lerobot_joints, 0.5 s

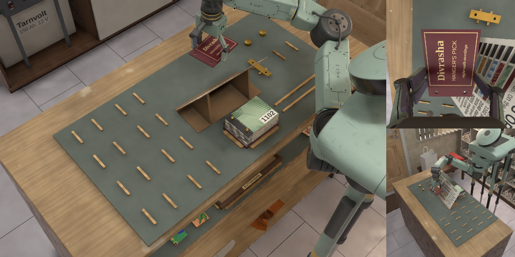R joints 58 112 -77 89 -69 102 -59, 735 -88 155, 1 0 -100, -100 -8 -1, 99. Torso joints 599. Base. Camera 20 752 1198, 41 -44 -80, -73 -68 -1
{"j1.pos": 58.2, "j2.pos": 111.6, "j3.pos": -76.6, "j4.pos": 88.9, "j5.pos": -68.7, "j6.pos": 102.3, "j7.pos": -58.8, "grip.pos": 83, "t1.pos": 599.2, "forward.pos": 0.0, "left.pos": 0.0, "turn_left.pos": 0.0}

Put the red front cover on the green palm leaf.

{"j1.pos": 67.7, "j2.pos": 117.4, "j3.pos": -64.6, "j4.pos": 100.8, "j5.pos": -57.0, "j6.pos": 106.7, "j7.pos": -46.8, "grip.pos": 75, "t1.pos": 599.2, "forward.pos": 0.0, "left.pos": 0.0, "turn_left.pos": 0.0}
